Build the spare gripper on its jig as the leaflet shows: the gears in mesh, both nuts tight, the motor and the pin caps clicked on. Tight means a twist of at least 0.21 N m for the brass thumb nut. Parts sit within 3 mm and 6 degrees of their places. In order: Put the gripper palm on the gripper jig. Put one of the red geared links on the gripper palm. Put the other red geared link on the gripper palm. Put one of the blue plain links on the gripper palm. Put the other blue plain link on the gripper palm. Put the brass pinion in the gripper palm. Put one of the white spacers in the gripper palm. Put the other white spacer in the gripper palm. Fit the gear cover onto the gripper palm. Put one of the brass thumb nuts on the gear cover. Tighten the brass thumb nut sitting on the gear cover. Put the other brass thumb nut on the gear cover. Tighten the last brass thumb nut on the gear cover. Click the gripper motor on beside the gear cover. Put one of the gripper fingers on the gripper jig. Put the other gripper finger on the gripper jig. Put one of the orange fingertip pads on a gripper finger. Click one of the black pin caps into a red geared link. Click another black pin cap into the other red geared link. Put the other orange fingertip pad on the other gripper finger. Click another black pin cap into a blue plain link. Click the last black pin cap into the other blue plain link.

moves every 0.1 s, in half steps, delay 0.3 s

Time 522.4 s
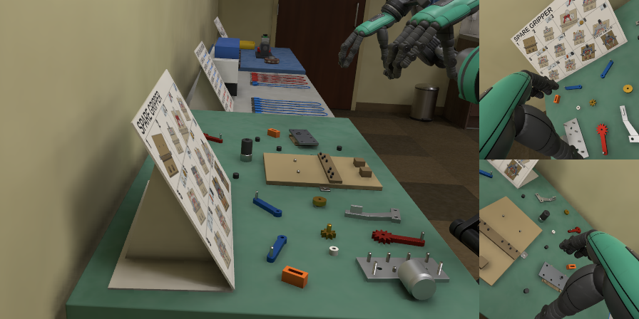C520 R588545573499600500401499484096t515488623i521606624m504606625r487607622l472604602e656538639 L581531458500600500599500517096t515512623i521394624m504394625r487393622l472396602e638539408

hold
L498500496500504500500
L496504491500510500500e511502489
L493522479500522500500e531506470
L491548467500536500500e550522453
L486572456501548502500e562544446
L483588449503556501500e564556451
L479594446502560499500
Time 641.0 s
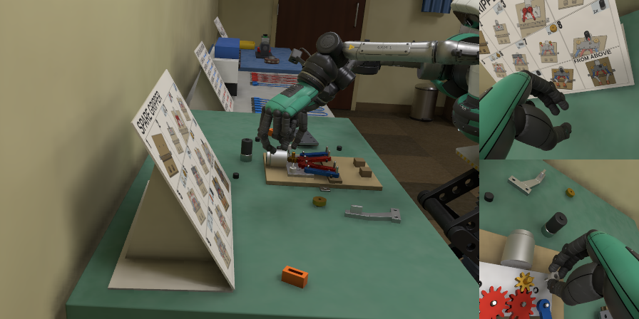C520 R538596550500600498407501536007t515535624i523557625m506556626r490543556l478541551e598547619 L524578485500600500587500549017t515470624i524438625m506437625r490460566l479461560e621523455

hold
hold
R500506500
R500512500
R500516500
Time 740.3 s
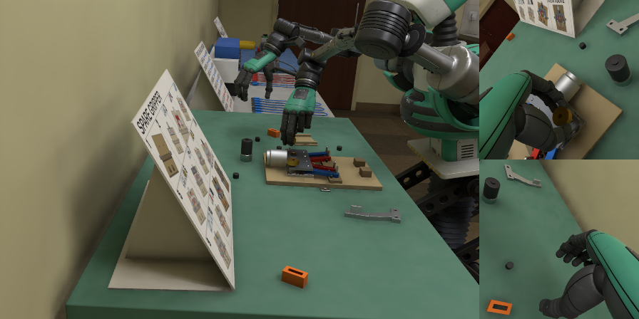C520 R517578610500600500413500450067t515506625i521588626m504588626r488588622l472590609e593544684 L538594550500600499535501594022t515471624i523435625m506434625r490458556l478458551e573518499

L500506500
L499510503
L499510503
L501506502
L500504500
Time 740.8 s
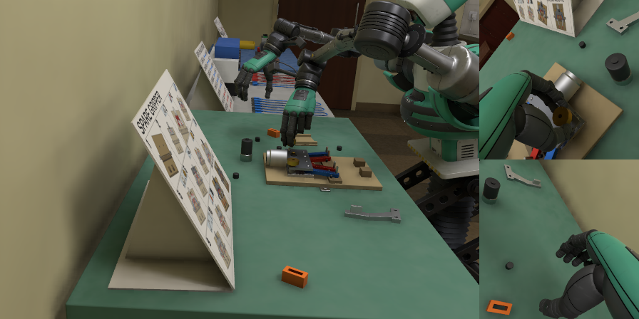C520 R517578610500600500413500450067t515506625i521588626m504588626r488588622l472590609e593544684 L538595550500600499535501594022t515471624i523435625m506434625r490458556l478458551e573518499

L500506500
L500506500
L502506499t503482495r500499500
hold
hold
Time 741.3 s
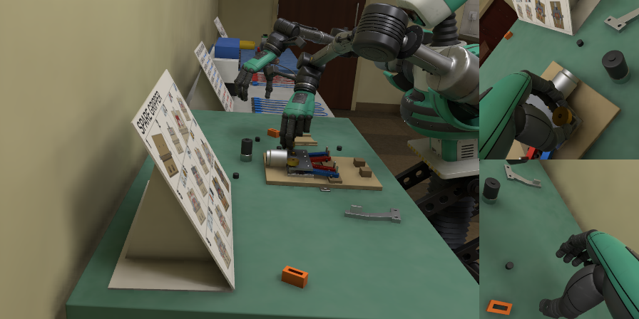C520 R517578609500600500413500450067t515506625i521588626m504588626r488588622l472590609e593544684 L538597550500600499535501594022t514471624i523435625m506434625r490458556l478458551e573519500

L503502501502544499500
L503502501502590499500e525482442
L503502501503612501500
L503502501502614499500e543494411
L503502501502614499500
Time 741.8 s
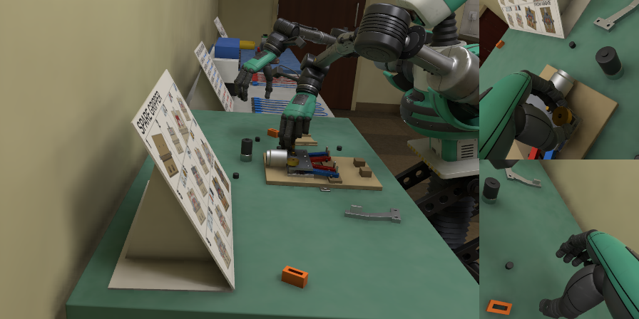C520 R517578610500600500413500450067t515506625i521588626m504588626r488588622l472590609e593544684 L538597550500600499553500585022t515471624i523435625m506434625r490457556l478458551e573519498

L504502500500614500500e558514400
L504502500500614500500
L504502500500612500500e556532420
L504502498502600499500
L504502498502586499500e532518463
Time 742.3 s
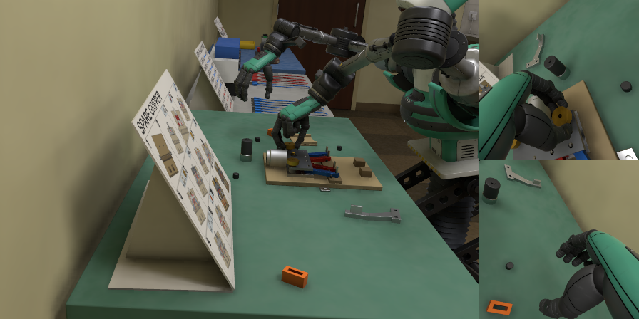C520 R517578609500600500413500450067t515506625i521588626m504588626r488588622l472590609e593544684 L539597550500600499600500499022t515471624i523435625m506434625r490457556l478458551e585518475

L504502498502580499500
L502502499502576499500e507534480
L502502499502576499500e493560483
L502502499502578499500e485580489
L502502499502588499500e473582503
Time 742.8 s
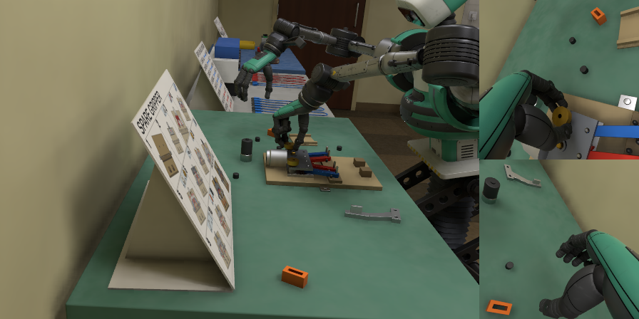C520 R517578610500600500413500451067t515506625i521588626m504588626r488588622l472590609e593544684 L539597549500600499567499426022t515471624i523435625m506434625r490457556l478458551e595524461

L501502497501598497500
L501502497499606498500
L501502497500610500500t501482494
L499502498502614499500e436516575
L499502498499610498500
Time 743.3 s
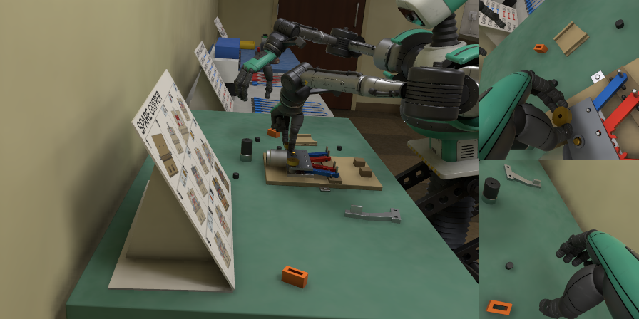C520 R517578610500600500413500451067t515506625i521588626m504588626r488588622l472590609e593544684 L539598549500600499495499400022t515471624i523435625m506434625r490457556l478458551e589541461

L500500500499574498500
hold
hold
hold
Lt501485496i499509498m500507498
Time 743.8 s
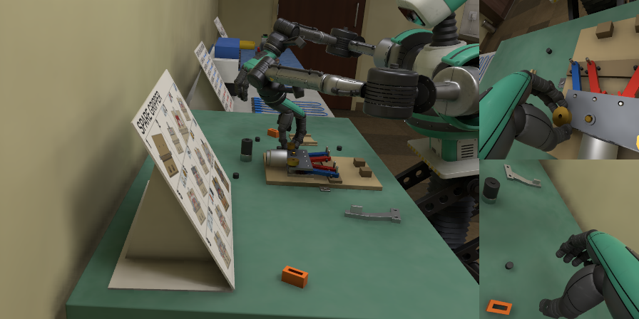C520 R517578610500600500413500450067t515506625i521588626m504588626r488588622l472590609e593544684 L538598549500600500424500435022t515472624i523435625m506434625r490457556l478458551e576545477

Lt500494499i500503499m500503499
Lt500501500i500499500m500499500
Lt500501500m500499500
Lt500501500i500498500m500498500
Lt500502500i500498500m500498500
Lt500503500i500497500m500497500
hold
Li500498500m500499500r500501502l500501501
L500500500r500502503l500501504
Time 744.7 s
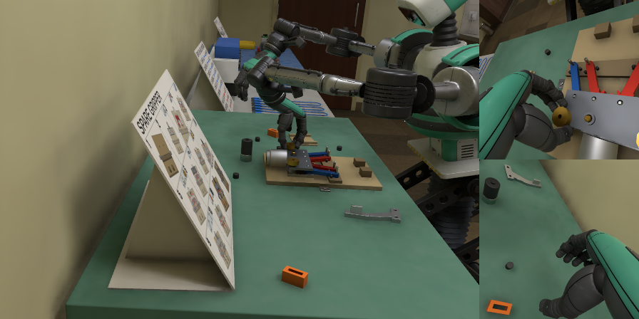C520 R517578610500600500413500450067t515506625i521588626m504588626r488588622l472590609e593544684 L538598549500600499423499436028t515475624i524432625m506431625r490457556l478458551e575545478

Li500499500r500503505l501502506
Lr500501506l500500504
Ll500500503
Lr500500504l500500502
Lr500500502
Lr500500502l501500501
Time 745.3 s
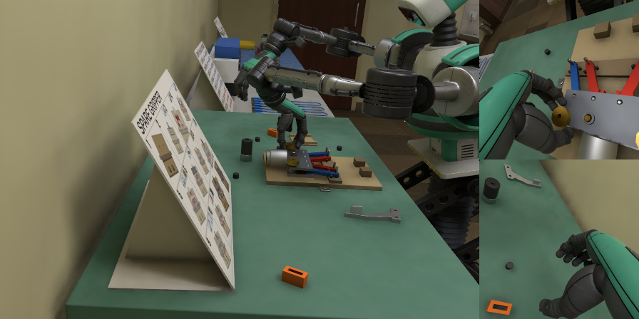C520 R517578610500600500413500450067t515506625i521588626m504588626r488588622l472590609e593544684 L538598549500600499423499436032t515476624i524430625m506430625r490460562l478460556e575545478

L500500500500496500500r500500501l501500501
L502498499500460500500
L503496501500418500500l500501501e545490436
L504494498500394500500
L504496498500388500500
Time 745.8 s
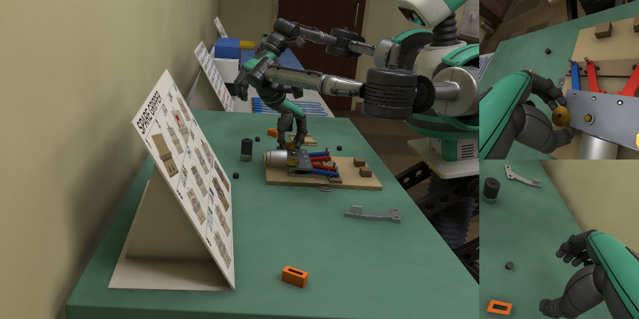C520 R517578610500600500413500450067t515506625i521588626m504588626r488588622l472590609e593544684 L538598549500600499426499433032t515477624i524430625m506430625r490459566l479460558e575545478

L503498501503392501500e561480440
L503498503503398501500
L502498506503404501500
L502498504503412501500e525468487
L502498504501416502500
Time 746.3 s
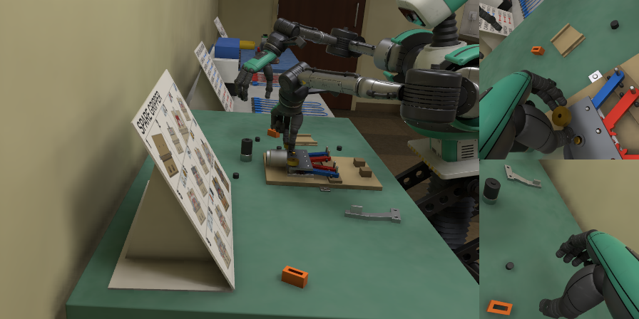C520 R517578609500600500413500450067t515506625i521588626m504588626r488588622l472590609e593544684 L539598549501600499510499400032t515477624i524430625m506430625r490460566l478461559e588542462

Re500502500 L503498501498414501500e498484505
L503500501498410501500
L501500502498404501500
L499500503498396501500e448478552
L499500503498390501500
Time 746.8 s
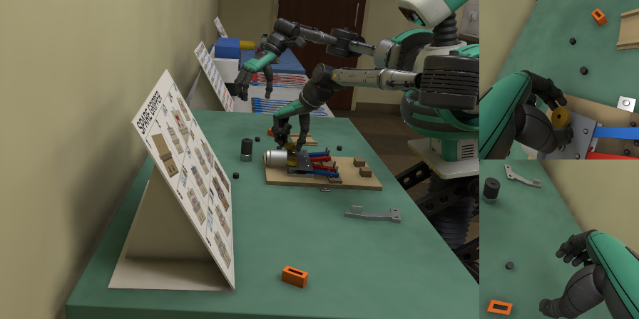C520 R517578610500600500413500451067t515506625i521588626m504588626r488588622l472590609e593544684 L539597549501600499578499438032t515477624i524430625m506430625r490460566l478461559e594535458

L498498501498388501500e432480587
L498498501498388501500
L500500500496388502500e440492601
L501502502496386500500e451484601
L500500500497386499500e468460604
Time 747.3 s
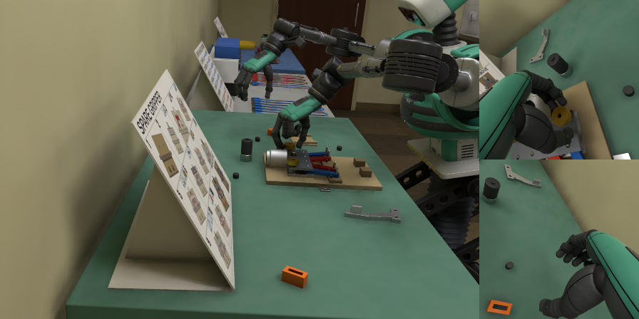C520 R517578610500600500413500450067t515506625i521588626m504588626r488588622l472590609e593544684 L539597550501600501596499528032t515477624i524430625m506430625r490460566l478461559e582531472

Re503496501 L500496500497408499500e486450586
L502496499497450499500
hold
hold
L500500500
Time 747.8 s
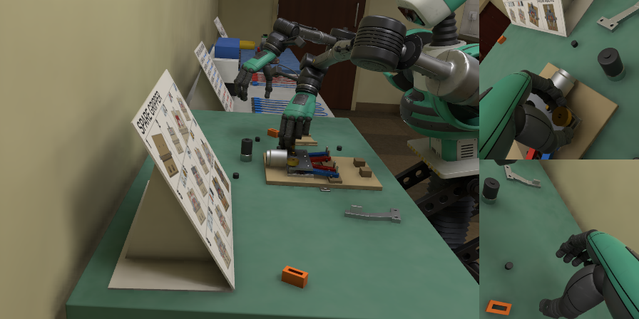C520 R517578610500600500413500450067t515506625i521588626m504588626r488588622l472590609e593544684 L538597550499600500537500593032t515477624i524430625m506430625r490460566l478461559e572524496

Lt500495500i500505500m500504500
L500498500t500490500i500511500m500510500
L497498499t501496500i500502500m500501500
Lt501491497i499503498m500503498r500500498l501500498
L500500500501520502500t502482494i499506497m500506496r500500497
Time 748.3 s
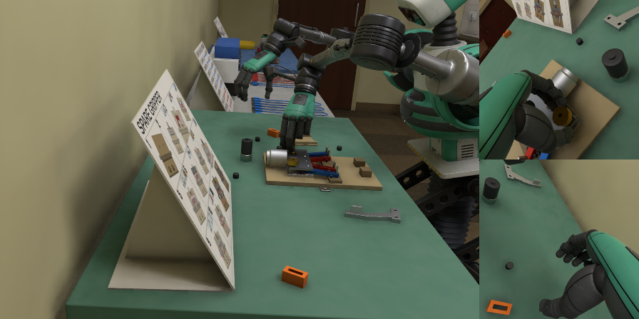C520 R517578610500600500413500450067t515506625i521588626m504588626r488588622l472590609e593544684 L538597550500600500535500594027t515474624i524432626m506431625r490460566l478461559e571524498

L500500500501562502500t502480493i499508497m500508496l501499497e518484464
L502498499500598500500t502481494i499510498m500510497r500500497
L502498499500610500500r500500497l501500498e540486418
L502498499500612500500l500500498
L502498499500612500500r500500497l500500498e555508403
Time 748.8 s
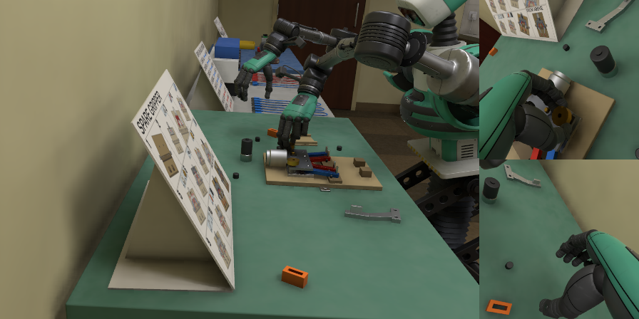C520 R517578610500600500413500450067t515506625i521588626m504588626r488588622l472590609e593544684 L538597550500600500560500580022t515470624i524434625m506433624r490460563l479460557e573522494

L502498499500612500500
L502500499502612499500t501481494r500499497l500499498e564526410
L502498499502608499500
L504498498502596499500e545518451
L502500499502584499500r500499498l500499498
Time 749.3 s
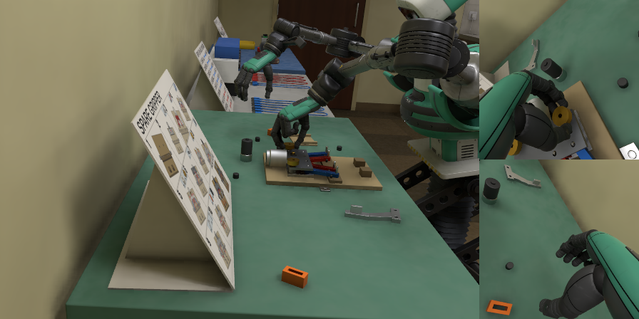C520 R517578609500600500413500450067t515506625i521588626m504588626r488588622l472590609e593544684 L539597550500600499600500491022t515471624i524434625m506433625r490460559l479460554e585523471

L500498500502578499500
L499498498503578501500e503536486
L500498500503578501500r499498499e492560490
L499498498500586500500e477574501
L499498498500596500500
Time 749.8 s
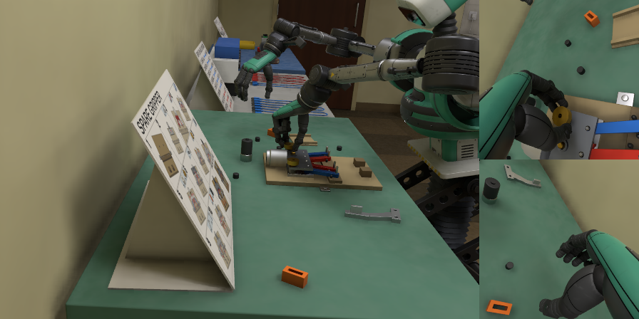C520 R517578610500600500413500450067t515506625i521588626m504588626r488588622l472590609e593544684 L539598549500600499562499421022t515471624i524434625m506433625r490458556l478458551e595528460

L499498498500604500500
L500498500500608500500
L500498500500612500500e433514573
L500498500500614500500
L500498500500590500500
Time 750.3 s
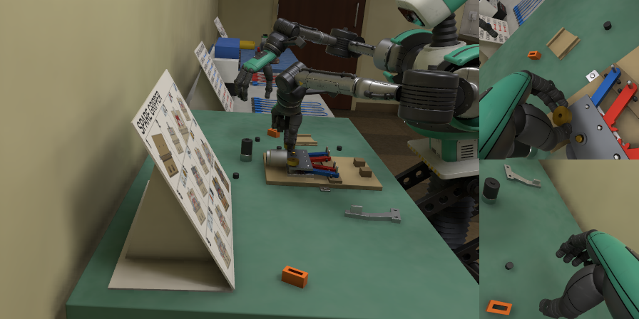C520 R517578610500600500413500451067t515506625i521588626m504588626r488588622l472590609e593544684 L539598549500600500483500401022t515470624i524434625m506433625r490457556l478458551e588542462

L500498500499546498500
L502498499
hold
hold
Lt501490498i499505499m500505499
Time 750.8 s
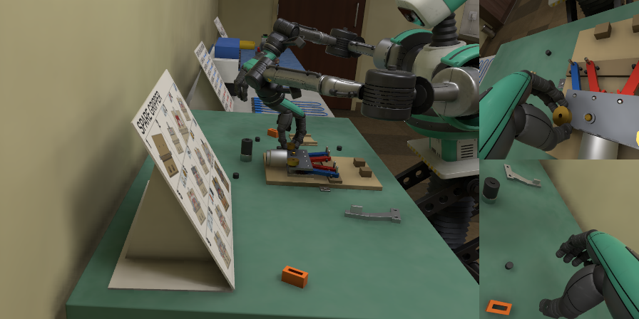C520 R517578610500600500413500450067t515506625i521588626m504588626r488588622l472590609e593544684 L538598549501600500423501436022t515471624i524434625m506434625r490457556l478458551e575546478

Lt501500500i500499500m500501500
Lt500501500m500499500
Lt500501500i500498500m500498500
Lt500501500i500498500m500498500
Lt500502500i500497500m500497500
Lt500502500
Lt500502500i500498500r500501501l500500501
Lt500502500r500502504l500501504
Lr500501503l501503504
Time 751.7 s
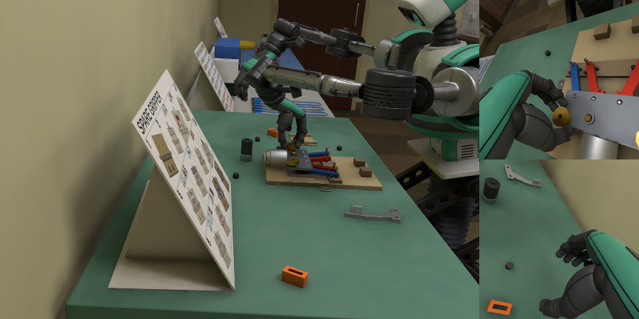C520 R517578609500600500413500450067t515506625i521588626m504588626r488588622l472590609e593544684 L538597549501600500423500436029t515474624i524431626m506430626r490457556l478458551e575546478

Lr500502506l500501504
Lr500500504l500500502
L500500500499476503500r500500504l500500502e513492479
L502500499499432503500r500500502l501500502
L502498499500400500500r500500502e555490425
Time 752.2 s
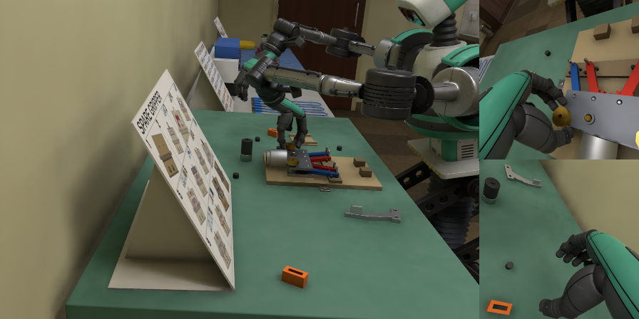C520 R517578610500600500413500450067t515506625i521588626m504588626r488588622l472590609e593544684 L538598549501600500423500436032t515476624i524429626m506429626r490459561l478460555e575546478

L504496498502390499500r500500502l501500502
L503496501503390501500e564480434
L502496504503396501500r500501501
L502496504503402501500r500501501l500501501e546464465
L502498504503408501500
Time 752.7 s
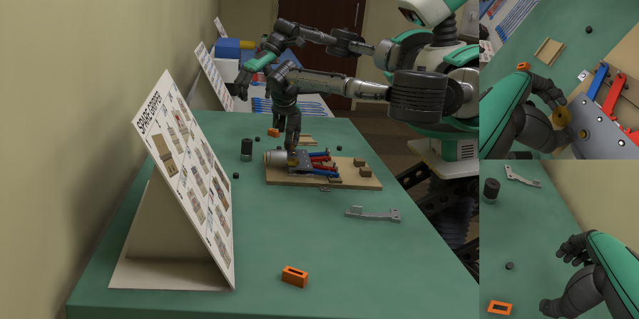C520 R517578609500600500413500450067t515506625i521588626m504588626r488588622l472590609e593544684 L539598549501600499483499401032t515476624i524429626m506429626r490459565l479460558e584543466

L502498504501414502500
L503500501500416500500
L501500502498416501500e491494510
L501500502498412501500
L498500501498402501500
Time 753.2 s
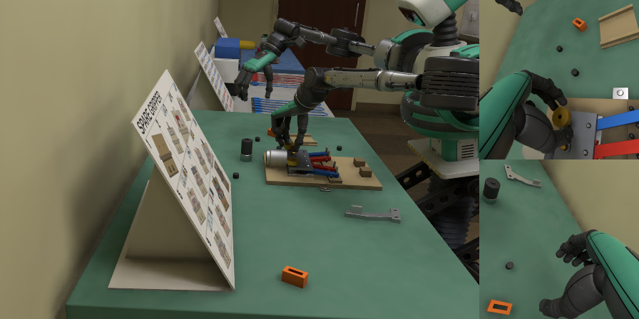C520 R517578610500600500413500450067t515506625i521588626m504588626r488588622l472590609e593544684 L539597549501600500562500422032t515476624i524429626m506429626r490460566l478461559e594536458

L498498501499394503500e443480561
L499498503499388503500
L499498503496386502500e429478595
L499500503497386499500
L498498501497388499500e445496601
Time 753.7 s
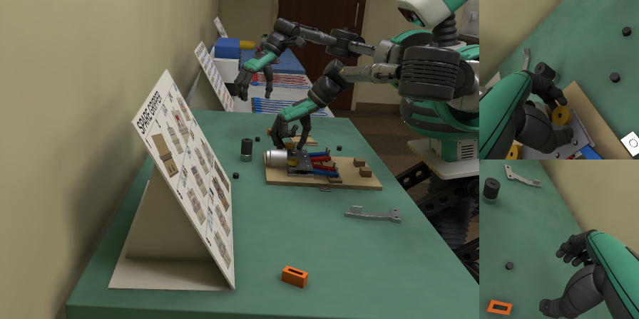C520 R517578609500600500413500450067t515506625i521588626m504588626r488588622l472590609e593544684 L539597549500600501600500497032t515476624i524429626m506429626r490460566l478461559e587533465

L500500500497388499500e461470603
L500500500496392500500e475448601
L501496502496428500500e491458573
L501496502497470499500
hold
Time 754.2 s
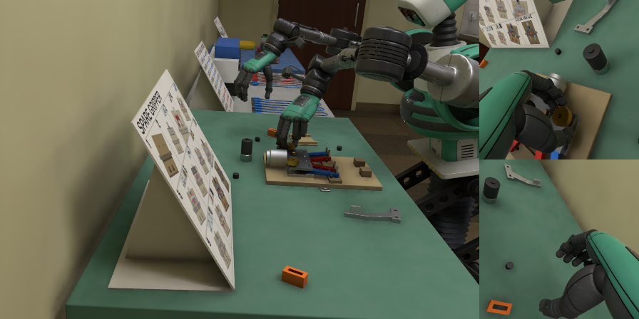C520 R517578609500600500413500450067t515506625i521588626m504588626r488588622l472590609e593544684 L538598550499600501555500583032t515476624i524429626m506429626r490460566l478461559e573529489

hold
L499498498502500499500t500498500i500503500m501503500
Lt500492500i500509500m501508500
Lt501498500i499502500m500501500
L500500500500508500500t501492498i499504499m500504498r500500498l501499499
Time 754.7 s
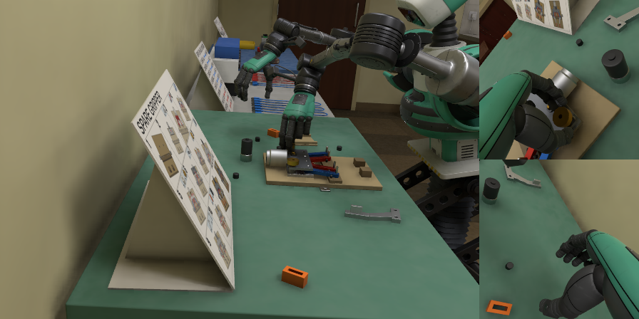C520 R517578609500600500413500450067t515506625i521588626m504588626r488588622l472590609e593544684 L538597550500600499535501594032t515476624i524429626m506429626r490460566l478461559e571523498

L502500499501546502500t502485495i499506497m499507496r500500497l501500497
L502500499502586499500t501486496i499506498m500507497l501500497e526482444
L501498497500608500500i499506498m500507498r500500497l501500497
L501498497500612500500t500485496i499507498m500507498r500500497e545492412
L502498499500612500500t500483495i499508498m500508498l501499498
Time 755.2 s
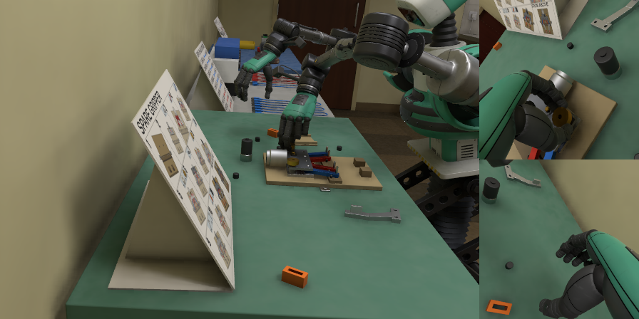C520 R517578610500600500413500450067t515506625i521588626m504588626r488588622l472590609e593544684 L538597550500600500554500584023t516471624i524435625m506433624r490460564l479461557e572523495

L504498498500612500500t499480494i499509498m499509497r500500497l500500498e560518399
L503498497503612501500l500500498e567522405
L503498497503612501500t499481494r500499497l500500498
L501498497503600501500l500499498
L501500497502588499500
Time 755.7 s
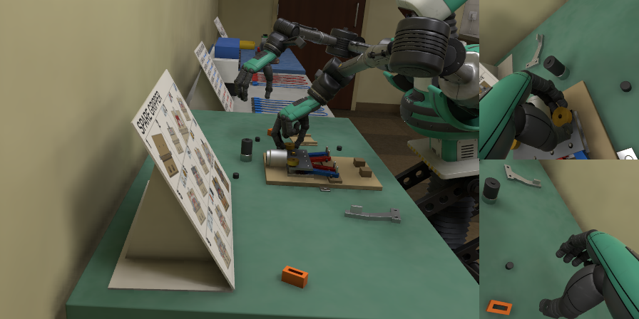C520 R517578610500600500413500450067t515506625i521588626m504588626r488588622l472590609e593544684 L539597550501600499600499499022t516471624i524434625m506433625r490460560l479460554e584523473

L498500496502582499500t499482494i499510497r500499498l500499499
L498498496502578499500
Re500498500 L499498498503576501500e494544492
L497498499502580499500r500499499l500499499e480568500
L497498497502590499500
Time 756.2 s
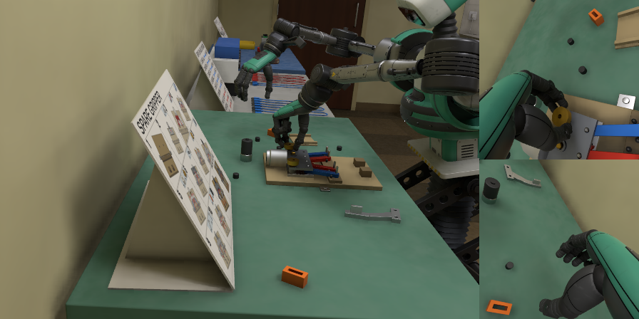C520 R517578610500600500413500450067t515506625i521588626m504588626r488588622l472590609e593544684 L539598549501600499565499424022t515471624i524435625m505433625r490459557l478459552e595529460

L497498497501600497500
L499498498499608498500
L499498498501612497500
L498498501501612497500e437512576
L498498501501602497500
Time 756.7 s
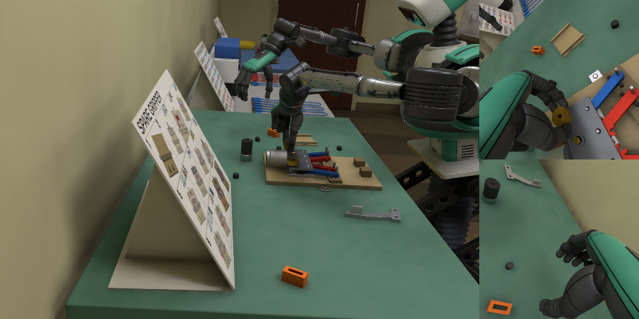C520 R517578610500600500413500451067t515506625i521588626m504588626r488588622l472590609e593544684 L539598549500600499491499400022t515471624i524435625m505433625r490458556l478458551e589541461

L499496503499564498500
L501496502499524498500
hold
L502498499500500500500t499485496i498508498m501509497r499499500
L501498502t499488497i498506499m501507498
